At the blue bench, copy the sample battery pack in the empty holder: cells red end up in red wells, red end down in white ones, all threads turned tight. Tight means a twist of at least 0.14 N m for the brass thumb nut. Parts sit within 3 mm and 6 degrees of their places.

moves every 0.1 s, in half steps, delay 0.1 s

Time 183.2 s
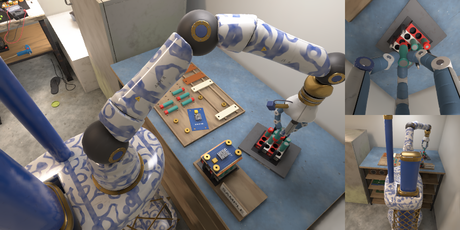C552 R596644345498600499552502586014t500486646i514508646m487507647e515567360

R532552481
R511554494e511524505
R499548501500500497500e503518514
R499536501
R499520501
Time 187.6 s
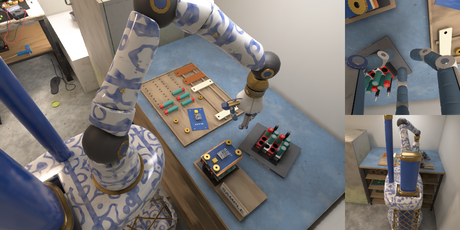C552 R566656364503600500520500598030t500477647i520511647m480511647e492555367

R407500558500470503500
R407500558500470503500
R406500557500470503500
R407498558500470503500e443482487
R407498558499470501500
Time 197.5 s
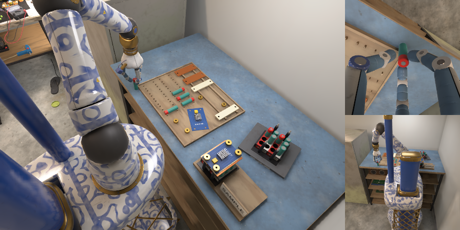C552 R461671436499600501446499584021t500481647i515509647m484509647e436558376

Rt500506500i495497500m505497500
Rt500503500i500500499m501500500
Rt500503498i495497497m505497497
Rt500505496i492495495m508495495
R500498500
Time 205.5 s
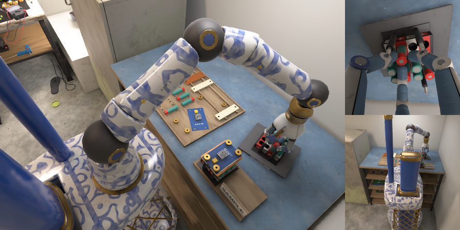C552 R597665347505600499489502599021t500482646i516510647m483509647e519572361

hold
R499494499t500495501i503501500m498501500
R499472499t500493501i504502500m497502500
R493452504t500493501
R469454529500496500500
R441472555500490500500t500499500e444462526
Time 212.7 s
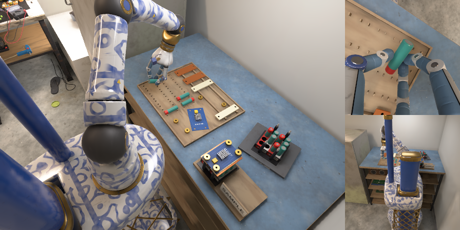C552 R484667432465591477446500584014t500476647i507507646m491507647e463570390

R425502508479502533500e509548528
R425504508479502533500e509548525
R432510507479500533500e513556527
R444520506481500531500
R459536505489502520500
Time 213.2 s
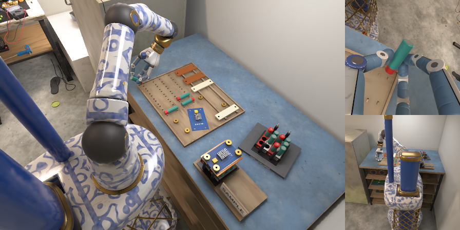C552 R463667433441571461446501584014t500476647i507507646m491507647e466583398

R476546502497502509500
R489532500
hold
hold
hold
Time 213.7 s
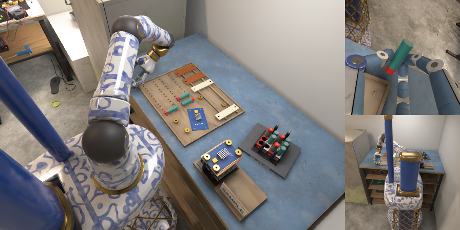C552 R455675434433560457446500584014t500476647i507507646m491507647e467592401

R501510501501500499500
R507518504
R510514507
R511506508
R510500507499500499500
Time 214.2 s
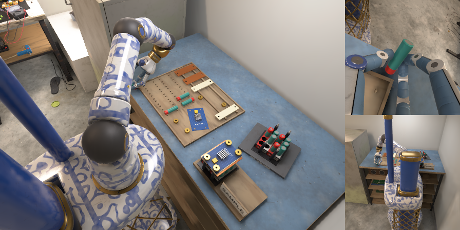C552 R457678435433561457446500584014t500476647i507507646m491507647e468594401

R509498506496500499500
R509500506494500500500
R510500507494500500500
R511500508494502500500
R510502507494502500500
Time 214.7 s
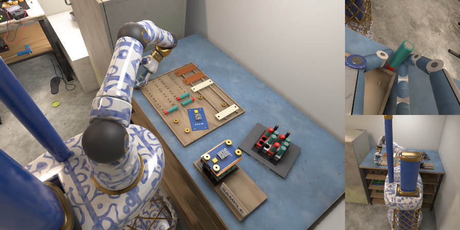C552 R459678437434559455446503584013t500476647i507506646m491506647e470598402

R509502508494500500500
R507502507
Ri499496500m501499499
hold
hold
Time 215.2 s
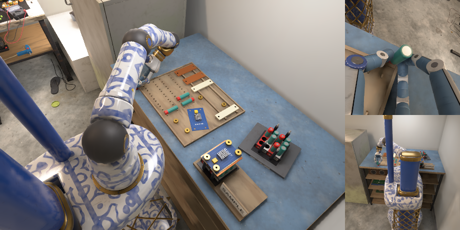C552 R461679439433558453446506584013t500476647i507506646m492506646e473603403

R499498499508500486500t500502500i499498499
R497494497519500471500t500499500i499500499m500500501e446424489
R496486493525498466500i500501499m499501501
R498484493526498464500t500498499i501501499m498501500
R498482490525498466500t500498500i503501500m497502500
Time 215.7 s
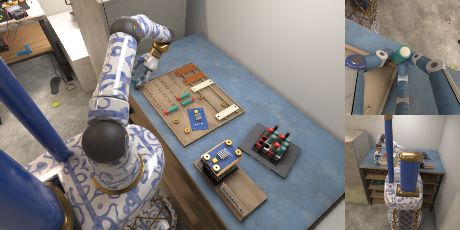C552 R461678438444573460447505585014t500475647i507507647m492506647e464590401

R496480490525496466500t500497500i503501500m497502500
R497480492526496464500t500499500i506503500m494503500
R497480492525498466500t500501500i509504500m492504500e434436450
R496482490525498466500t500503500i508503500
R494484492525498463500t500504499
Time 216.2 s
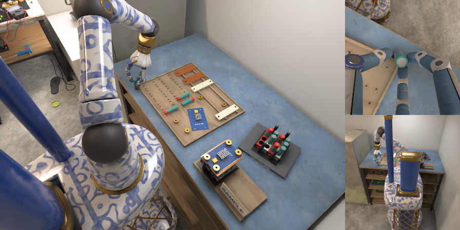C552 R461674437471594480447502585025t500473647i513510646m486509646e448569389

R494486492525498463500t500504499
R496490493524498467500t500503500i498498500m502498500
R496496496514498480500t500504500i496497500m504497500
Rt500504500
Rt500505500i496497500m504498500
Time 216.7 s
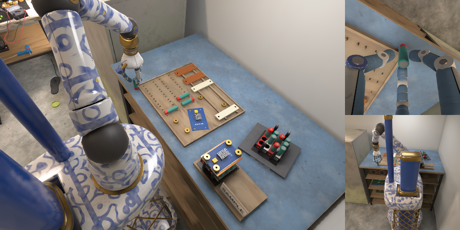C552 R461671435499600500446499584024t500479646i516510646m483509647e435558376

Rt500504500i496497500m504498500
Rt500504500i496497500m504498500
Rt500501500i499500500m501500500
Rt500503498i495497497m505497497
R501498499t500505497i492496495m508496495
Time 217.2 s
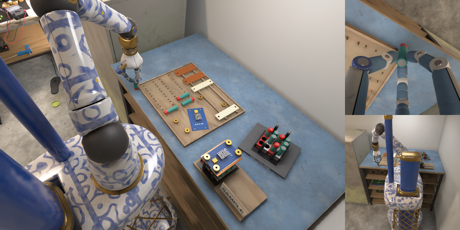C552 R461671435500600500446500584016t500483647i513508647m487508647e434559376

R501486499i493496496m507496496
R499472499
R499466499
R499466499
R499480499
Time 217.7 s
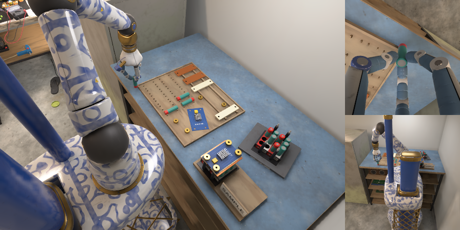C552 R461667435500600500446500584014t500484646i512507646m487507646e435556373

hold
R500498500
Re492504500
hold
hold
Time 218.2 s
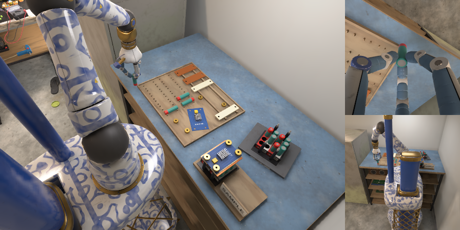C552 R461663435500600500446500584014t500484646i512507646m487507646e434555372

R500466500
R504430499500502500500
R517414488500504500500
R535416478499508499500
R562444462499514499500e525470466
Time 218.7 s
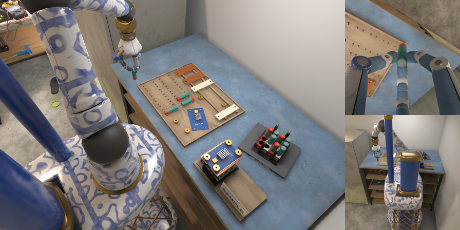C552 R461653434500600500446499584014t500484646i512507646m487507646e436550366

R583478449500518500500e529478476
R593496442499520501500e534482483
R594498441497522500500e532486487
R591498441497522500500e531488491
R591500441499520499500
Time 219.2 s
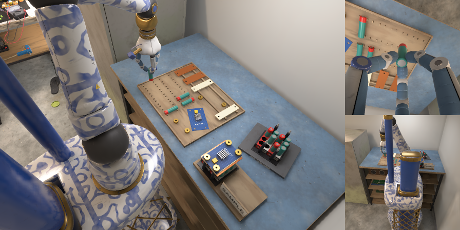C552 R481644422499600500460499592014t500484646i512507646m487507646e445544359

R594500441499520499500
R593500442497520500500
R593500442497522500500e530504509
R593500442497522497500e528506514
R591500444497520497500e534506516
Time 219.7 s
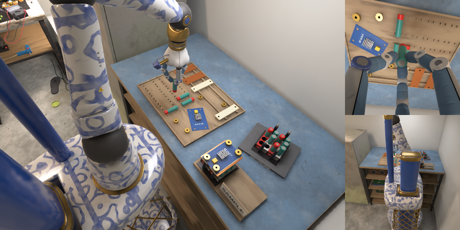C552 R509644404498600499481501598014t500484646i512507646m487507646e454542358

R593500442499520499500e540508519
R594500443499522499500e544512521
R593498442499522499500e548516522
R593500442499520499500e553520523
R593500442499520499500e557522522
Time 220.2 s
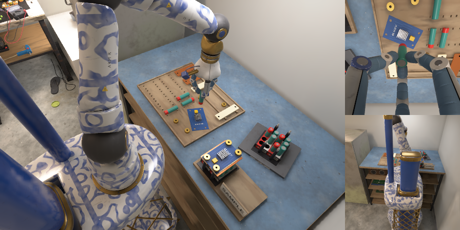C552 R534644388499600498501502600014t500484646i512507646m487507646e466545364

R593500442499522499500e563524519
R591500444499522499500e565526516
R593500442499520499500e569530512
R593500442500520497500e574534507
R593500442501520499500e575536500
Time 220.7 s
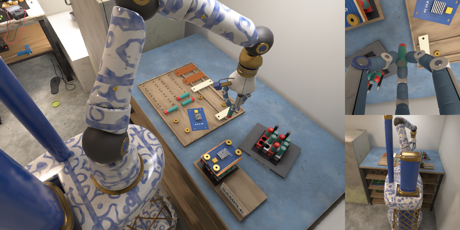C552 R557644373498600497518503598014t500484646i512507646m487507646e485552369

R593498442499520499500
R593498442499522499500
R591504444500522497500
R577522452500518497500
R557540464500512497500
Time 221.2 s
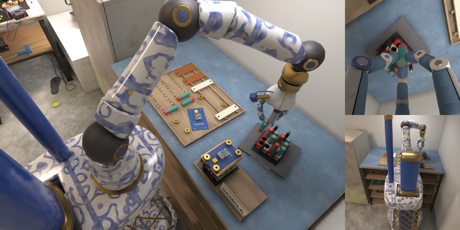C552 R582644357497600497537504593014t500484646i512507646m487507646e507564366

R531552483e533536501
R510554496500502497500
R500548503
R499538501
R499520499
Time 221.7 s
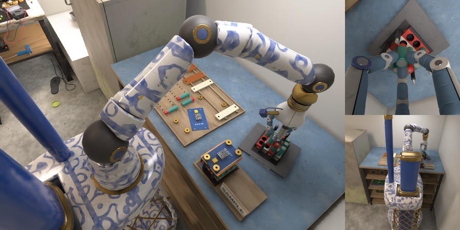C552 R593657350498600496544504589014t500484646i512507646m487507646e516573365

R500504500500500500500
hold
hold
R499500501503500500500
R500502503
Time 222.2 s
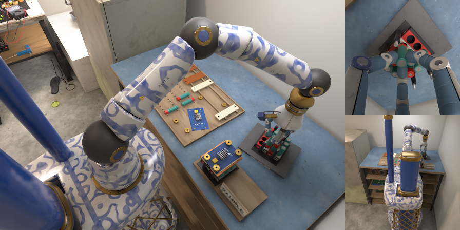C552 R593660350498600496545504589014t500484646i512507646m487507646e517574365

R501508501
R500514500
R499524499i494496496m505496497
R501530499
R500520500
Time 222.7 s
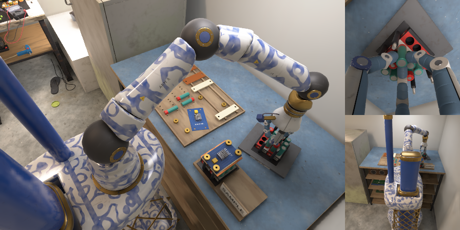C552 R593663350498600498545503589014t500484646i512507646m487507646e518575365

hold
hold
hold
Rt500503499i496497498m505497498
Rt500501499i499499499m502499499
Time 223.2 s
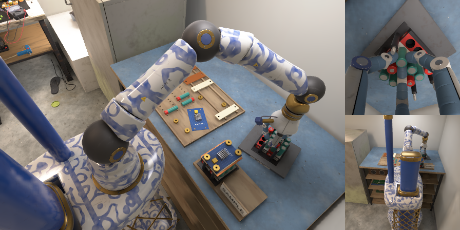C552 R593666350498600498545503589014t500484646i512507646m487506646e518576365

Rt500499500i501500500m499500500
Rt500499500i501501500m499501500
Rt500498500i501501500m498501500
Ri501501500
hold
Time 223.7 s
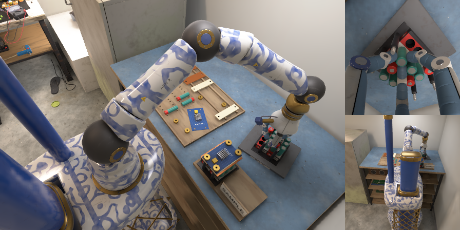C552 R593666351498600498545503589018t500481646i514508646m485507646e518576366

R501498499t500501500
R501494499t500499500i502501500m498501500
R500472500t500498500i503502500m497502500
R493452504501498501500e483480500
R465452519501490501500i503502500m497502500e463466512
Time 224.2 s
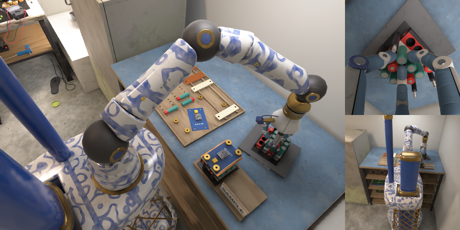C552 R593665350498600498545503589021t500480646i515509646m484508646e518575365

R437466533500480500500t500499500e439452519
R417482545500472500500t500499500i502501500m499502500e427448521
R409494548500470500500e424450518
R407498549501470501500e424452512
R407500549501470501500
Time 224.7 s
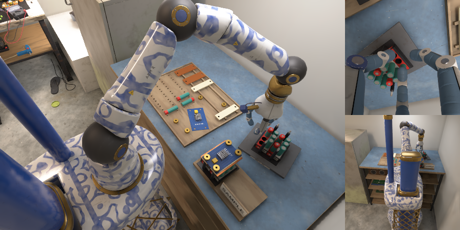C552 R576655360499600498527502596028t500478646i519511646m481511646e501562369

R407500549499470501500
R407500549499470501500t500499500
R407500549501468501500e432468490
R409498548501470501500
R407498549501470501500
